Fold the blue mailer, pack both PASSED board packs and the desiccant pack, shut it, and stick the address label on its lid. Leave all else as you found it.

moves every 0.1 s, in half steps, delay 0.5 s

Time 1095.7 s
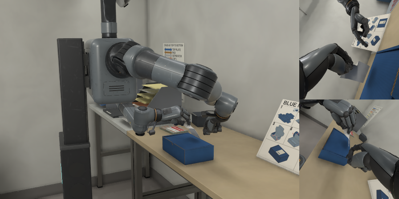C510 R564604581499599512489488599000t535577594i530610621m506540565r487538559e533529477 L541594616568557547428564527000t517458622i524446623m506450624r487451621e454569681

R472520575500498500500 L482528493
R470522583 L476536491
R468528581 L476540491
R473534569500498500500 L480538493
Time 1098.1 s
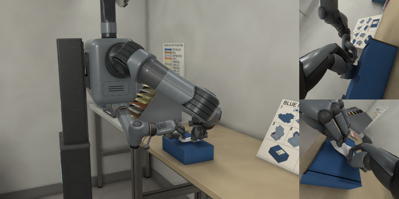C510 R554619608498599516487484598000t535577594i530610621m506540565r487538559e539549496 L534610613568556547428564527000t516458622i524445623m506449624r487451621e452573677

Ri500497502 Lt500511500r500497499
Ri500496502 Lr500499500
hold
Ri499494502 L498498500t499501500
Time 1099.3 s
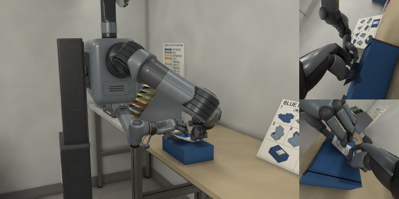C510 R554619609498599515487485598000t535577594i530612620m506540565r487538559e539549496 L534609613568556547428564527028t517478623i525433624m506434624r486433621e451573677

R504486492i499491503 L496480500477484523500e486506491
R503472482494504498500 L504478504469480528500e489510485
R499462470496508498500 L506478504466478530500e485512481
R496468456498512500500i500504499 L510480506466478530500e487516475
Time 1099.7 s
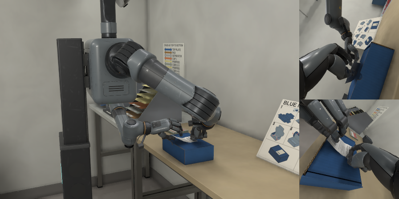C510 R554619609498599515486485598000t535577594i530612620m506540565r487538559e539549497 L528608611568556547428564527025t516476623i525433624m506434624r486433621e448574676

R497482448500516500500i501506498 L516484509468478530500e495516474
R497494444500520500500 L523490515468478530500
R497496444500520500500i500503499 L531494518468478530500
R495500448500518500500 L539502520468478530500
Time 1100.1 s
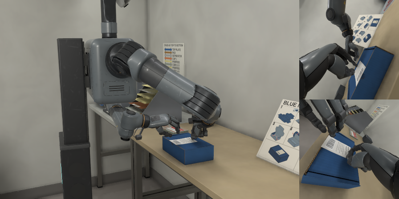C510 R554616607498599513488487598000t535577594i529604623m506540565r487538559e539547495 L525604609555572543418556511023t516473623i525433624m506434624r486433621e445575674

R496502452500516500500 L545506522466478530500
R496506460500512500500 L555512527466478530500
R497510472498508500500 L565516529469478528500e548514468
R499516482 L567522525477484521500
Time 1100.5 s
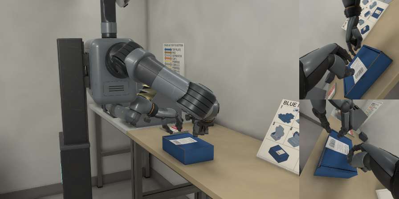C510 R553611596500599513500487599000t535577594i529609621m506540565r487538559e533544483 L527601611529591529407534485023t516473623i525433624m506434624r486433621e443578669

R500518492 L565528519487492511500
R498514496 L545522512
L518508505
hold
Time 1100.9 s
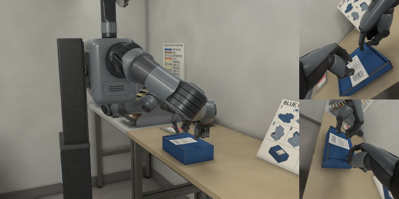C510 R552611587502599513511487599000t535577594i530610621m506540565r487538559e525542474 L534602614506599511406509466023t516473623i525433624m506434624r486433621e448582661

hold
R500508502 L470506497
R502516502500498500500 L444510491500498500500
R500518504 L436510489
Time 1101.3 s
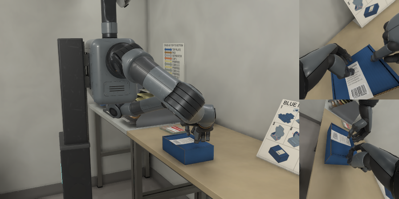C510 R552615583502599512513488598000t535577594i530610621m506540565r487538559e523542473 L549607619491600496410490457023t516473623i525433624m506434624r486433621e457583657

R498516504 L444510489
R500516504 L460516492
R502516506 L476520497e478496509
R502516504 L492516500e490496507
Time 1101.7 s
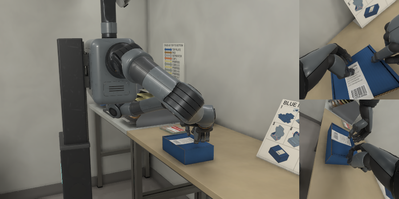C510 R552615583502599512513488598000t535577594i530610621m506540565r487538559e523543473 L548607619492600496410491457023t516473623i525433624m506434624r486433621e455584657

R502516502498500502500 L500514502e496498504
L502512504
L502508504
R500514502i500500499
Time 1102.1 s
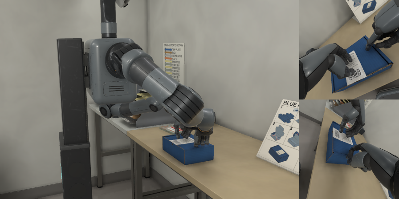C510 R552619584502599512512488599000t535577594i530610621m506540565r487538559e523545475 L535611616492600496410491456023t516473623i525433624m506434624r486433621e445584658

Ri500501499
hold
hold
L504504504
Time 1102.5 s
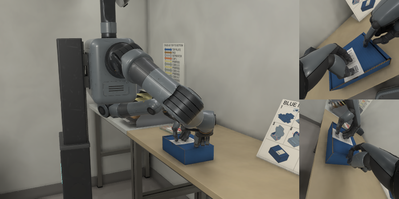C510 R552619584502599515512485598000t535577594i529610621m506540565r487538559e523545475 L534613616492600496410491456023t516473623i525433624m506434624r486433621e443583659

L508504504
Ri500500501 L512502507i500499501
L516502509
Ri500499501 L516502509i500497501
L516502509
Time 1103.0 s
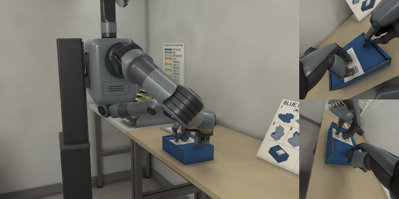C510 R552619585502599516512484598000t535577594i530610620m506540565r487538559e523545475 L534614616492600496410492456023t516473623i525434624m506434624r486433621e443583659

R500512502 L514502507i500495501
L512504507
Li500495501
hold
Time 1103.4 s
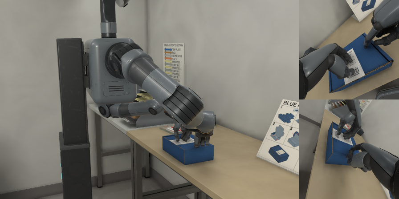C510 R552619585502599516512484598000t535577594i530610620m506540565r487538559e523545475 L535614617492600496410491456022t516473623i525436624m506434624r486433621e445583659

Li501494501
Li501493501
L502500502t501503500i501490501m500497500r500497500
L496484500502500496500i501490501
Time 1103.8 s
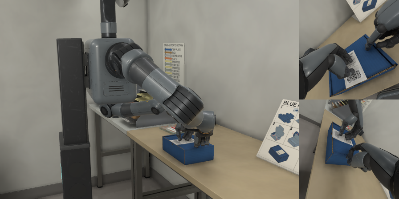C510 R552619585502599516512484598000t535577594i530610620m506540565r487538559e523545475 L538613618492600496410491457022t516473623i525436624m506434624r486433621e446583659

L488470497505500488500i501491501
L472476491511502477500t500501500i500501500
L457490484518504465500i500504499
L449500479518506461500i500505499e438478529
L451506482518506459500e444476529
L461516486518504459500e457480522
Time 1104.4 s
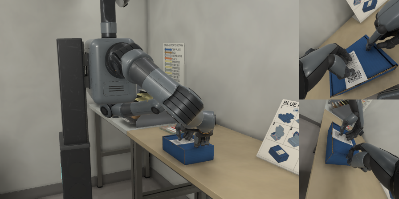C510 R552619585502599515512484598000t535577594i530610620m506540565r487538559e523545475 L538613618493600497410492456027t517474623i526429625m506432624r486432621e446583659

L471526489518504461500i500501500e473484515
Ri500500501 L484534493516504463500e490490509
L494538496514502467500e502498504
L500526500507500480500
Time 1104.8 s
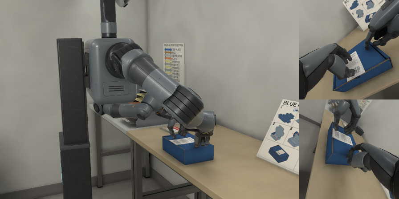C510 R552619585502599515512484598000t535577594i530610620m506540565r487538559e523545475 L530609615517598508411519459030t517476623i526429624m506431624r485431621e436580663

Ri500501500
hold
hold
Ri500500499
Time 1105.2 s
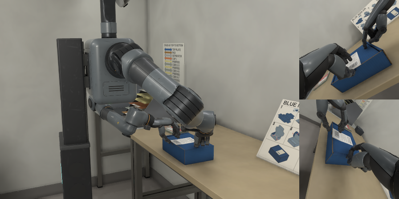C510 R552619585502599515512485598000t535577594i530610620m506540565r487538559e523545475 L524612613542589519418546465029t517476623i526430624m506431624r485431621e429577667

Ri500499500
Ri500501499 L504502506
Ri500499500 L504502506
L504502504
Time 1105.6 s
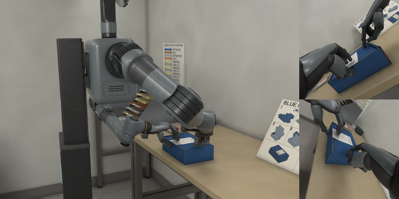C510 R552619585502599516512484598000t535577594i530610621m506540565r487538559e523545475 L524616612553582523425558468029t517476623i526430624m506431624r485431621e430577667

hold
hold
L508502506
Ri500498501 L515502511
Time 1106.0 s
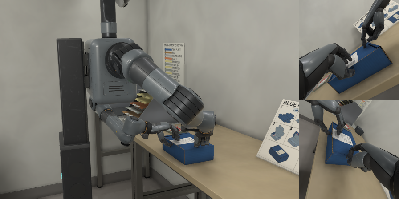C510 R552619585502599515512484598000t535577594i530610620m506540565r487538559e523545475 L524616613553582523425557468029t517476623i526430624m506431624r485431621e430577667

L517500511
L514496507
L512494507
L510492506t500495500
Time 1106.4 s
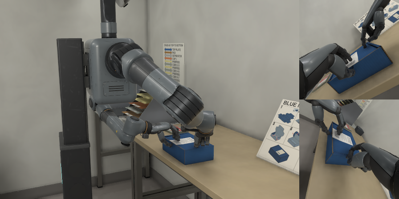C510 R552619585502599515512485598000t535577594i530610620m506540565r487538559e523545475 L525616613553582523425557468029t517476623i526430624m506431624r485431621e430577667

Ri500498502 L508490506
L506488504t501491499
L506488502t501490499
Ri500499501 L504490502t501492499
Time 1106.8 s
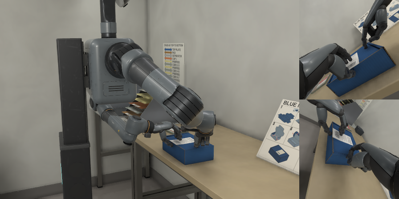C510 R552619585502599515512485598000t535577594i530610620m506540565r487538559e523545475 L527615614553582522424557468033t517480624i526430624m506431624r485431621e431577668

L504488504t501491498
Ri500498501 L502490504t501494499
Lt500498499
Lt500504500
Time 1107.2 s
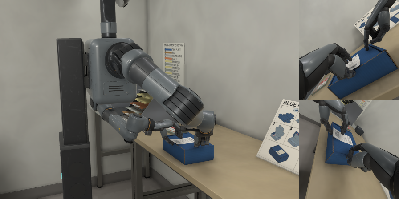C510 R552619585502599515512485598000t535577594i530611621m506540565r487538559e523545475 L528613615553582522424557468032t516479624i526430624m506431624r485431621e431577668

Ri500498500 Lt499505501
hold
hold
Ri500497500
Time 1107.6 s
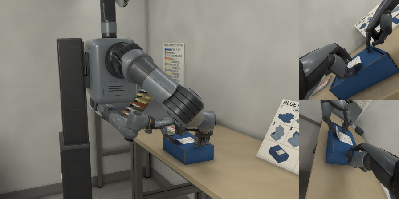C510 R552619585502599516512484598000t535577594i530611621m506540565r487538559e523545475 L528611615553582522425557468024t517471623i526430624m506431624r485431621e431577668

Ri500496500 L502500500
Ri500496501 L500500498
hold
Ri499494502
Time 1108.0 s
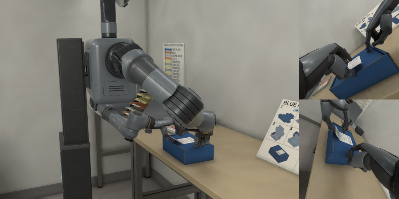C510 R552619585502599515512485598000t535577594i530611620m506540565r487538559e523545475 L528611615553582523425557468028t517476623i526430624m506431624r485431621e431577668

Ri500495502
hold
L504500502t500494500i500504500m500504500r500505500
L506500502
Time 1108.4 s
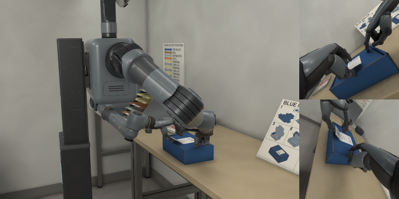C510 R552619585502599515512485598000t535577594i530611619m506540565r487538559e523545475 L528611615553582522425557468029t517476624i526430624m506431624r485431621e431577668

L508500504i500504500m500504500r500505500
L510502504t500495500i500504500m500504500r500506500
L508502504t500496500i500504500m500504500r500505500
Ri499495503 L506500504t500496500i500504500m500504500r500506500
Lt500496500i500504500m500504500r501506500
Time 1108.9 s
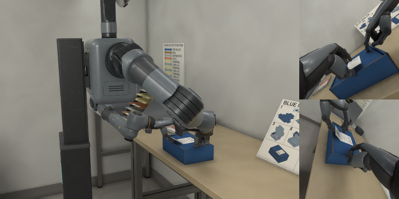C510 R552619585502599515512485598000t535577594i530611619m506540565r487538559e523545475 L528611615553582522425557468028t517476624i526430624m506431624r485431621e431577668

Lt500496500i500504500m500504500r501506500
Lt500495500i500504500m500504500r501506500
Lt500495500i500504500m500504500
Lt500495500i500505500m500504500
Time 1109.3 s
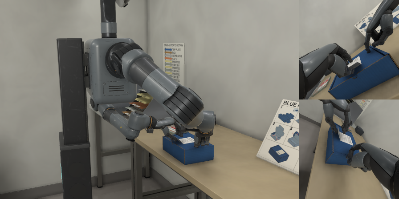C510 R552619585502599515512485598000t535577594i530611619m506540565r487538559e523545475 L530611615553582522425557468015t517468624i525436624m506437624r486439621e432577668

Lt500498500i500505500m500505500
Lt500500499i500505500m500505500
Lt501494498i500501499m500500499r500503499
Lt502487496i500504498m500500499
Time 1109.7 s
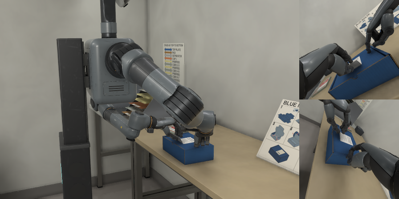C510 R552619585502599515512485598000t535577594i530610621m506540565r487538559e523545475 L530611616553582522425557468005t517464624i525441625m506442624r487446621e432577668

L504500502t502480493i500506496m500501498r500504498
L504498502t502481493i499508496m500504498
L502496502i499509496m500505498
Ri499495502 L502494502t502484494
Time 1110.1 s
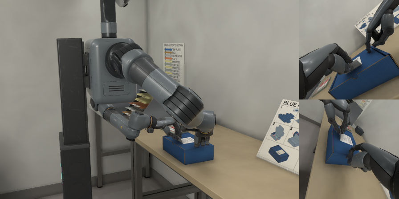C510 R552619585502599515512485598000t535577594i530610621m506540565r487538559e523545475 L530611616553582522425557468000t516462624i524447625m506447625r487447622e432577668

L504492502r500501500
L504492502r500501500
L504492502
L504494502
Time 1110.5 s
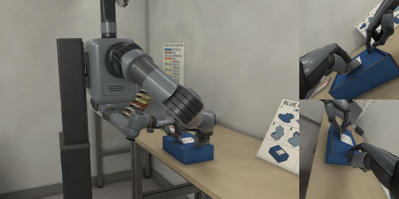C510 R552619585502599515512485598000t535577594i530610621m506540565r487538559e523545475 L530610616553582523425557468000t516458623i524446624m506445624r487448621e432577668

L504496502
hold
hold
Ri499494502
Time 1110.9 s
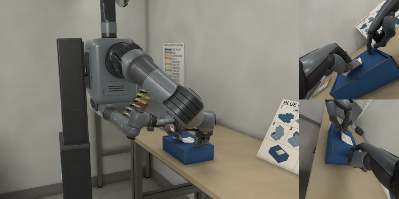C510 R552619585502599515512485598000t535577594i530610621m506540565r487538559e523545475 L530609616553582523425557468000t516458623i524446624m506445624r487450620e432577668

hold
L504496502
L508488504
L512484507e512500507
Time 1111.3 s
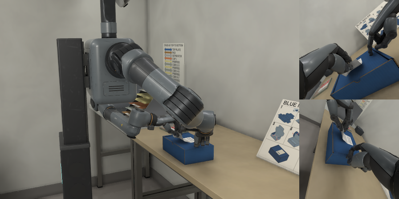C510 R552619585502599515512485598000t535577594i530610621m506540565r487538559e523545475 L531607616553582523425557468000t516458623i524446624m506445624r487451620e432577668

L516482507
L516482507
L514482507
L510478506
Ri499495501 L510474504t503485494m500506497r500501500
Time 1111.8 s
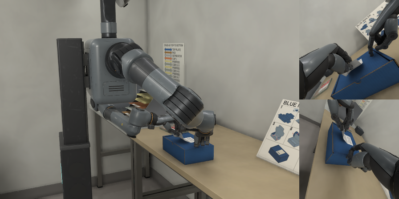C510 R552619585502599515512485598000t535577594i529610621m506540565r487538559e523545475 L531606616553582522425557468000t516458623i524446624m506445624r487451620e432577668

L514474507
L518474507
Ri499494502 L520474509
Ri499495502 L518474509
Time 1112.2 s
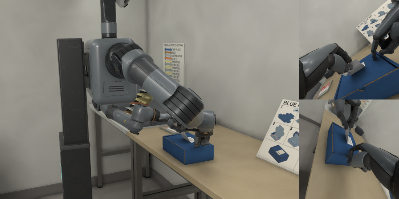C510 R552619585502599515512484598000t535577594i529610621m506540565r487538559e523545475 L534602617553582523425557468000t516458623i524446624m506445624r487451620e434577669

L518478509
L516486507
Ri499494503 L510490504
Ri499493503
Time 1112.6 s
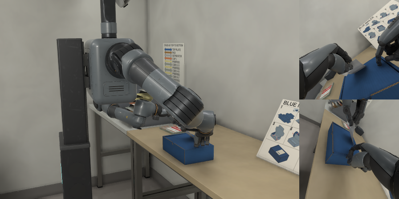C510 R552619585502599515512485598000t535577594i530610620m506540565r487538559e523545475 L537596618553582522425557468000t517458623i524446624m506445624r487452620e436577669

L502500502
hold
hold
R500498494 L518498505500498500500e518502501
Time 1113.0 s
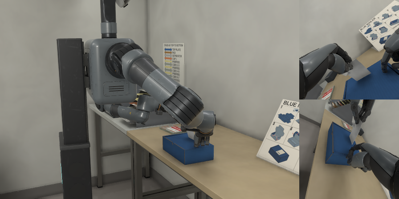C510 R552619585502599515512485598000t535577594i530610620m506540565r487538559e523545475 L540592620553582522425557468000t517458623i524446624m506445624r487452620e438578669

R502480490 L530498507500496500500
R512462493494496500500 L520502503502498496500
R522450497496492500500i500501500 L500510498504500492500
R530456501498484500500i501505498 L486518495507500488500
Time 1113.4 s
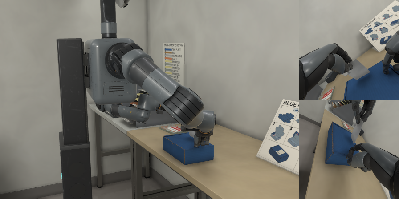C510 R552619585502599515512485598000t535577594i530610621m506540565r487538559e523545475 L541591620553582522425557468000t517458623i524446624m506445624r487452620e438578669

R538468508498476500500i501506498 L482522493507500484500
R537480516500476500500 L478526491509500476500
R529490521500480500500e534486532 L475528489511500473500
R515498527500484500500e530496534 L473528489509500480500
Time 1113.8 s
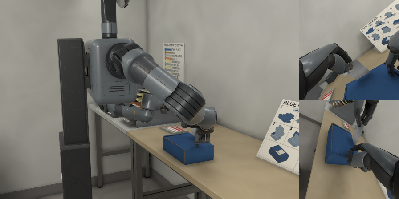C510 R553615584501599513511487599000t535577594i529604623m506540565r487538559e525541474 L545591621553581524426558467000t517458623i524446624m506445624r487452620e442579669

R504500534500486500500e524510533 L475528489504500490500
R492504546e520520535 L478530491
R483508555 L484530493
R477514561500500500500 L486532493
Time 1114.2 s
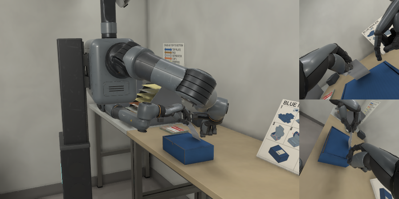C510 R561608585500599512496488599000t535577594i529610621m506540565r487538559e533532478 L541595620563572528434569470000t517458623i524446624m506445624r487452620e439578669

R475520561 L488532495
R477528551 L490530498
R484532537 L494524498
R489530521 L498516498
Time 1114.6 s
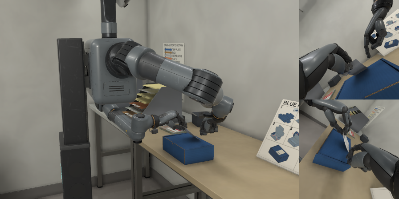C510 R563607591499599512487488598000t535577594i530610621m506540565r487538559e539534485 L537600618570564531441577474000t517458623i524446624m506445624r487452620e437578669

R496526508 L498510498
R498522504 Lt503486494m500507496
R500520504
R500516506
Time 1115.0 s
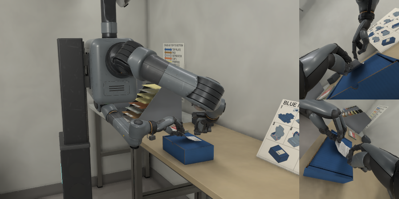C510 R557612605498599512486488598000t535577594i530610621m506540565r487538559e542541494 L534608617570564531441576473000t517458623i524446624m506445624r487452620e436578667

R500518506
R500518504
Ri500499500
R500516502
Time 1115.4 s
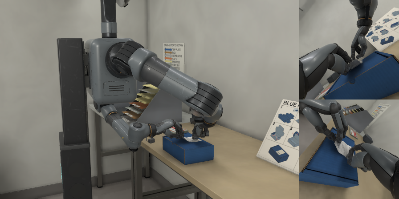C510 R556618609498599512486488598000t535577594i530610621m506540565r487538559e541545498 L533610616570564531441576473000t517458623i524446624m506446624r487452620e436578667

hold
Ri500498501 Lt502489496i499507497m500504498
L502500502t501496499i500502499m500501499
Ri500497502 L504498504t500501500i500499500m500499500r500499500
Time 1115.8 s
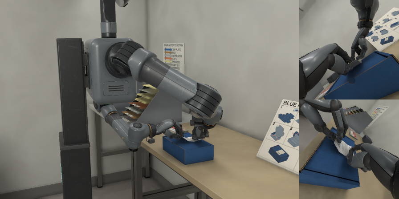C510 R556619609498599515486485598000t535577594i530611620m506540565r487538559e541546498 L533610616570564532441576474000t517458623i524446624m506446623r487452620e436578667

R500514500 L504496502t500501500i500499500m500499500r500498500
L504496502t500502500i500498500m500498500r500497500
Lt500502500i500497500m500497500r500497500
L502498504t500508500i501494500m500494500r499493500
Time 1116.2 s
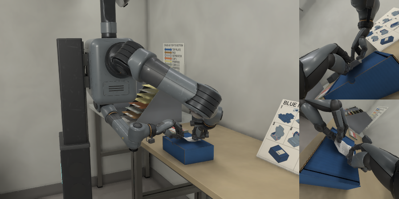C510 R556619610498599515486484598000t535577594i530611620m506540565r487538559e541546498 L533610616570564531441576474000t517458623i524446624m506446623r487452620e436578667

L502498504t501514500i501490501m500490501r499484501
Lt500515500m500492501r499486501
Ri500497501 Lt500512500
Lt500508499
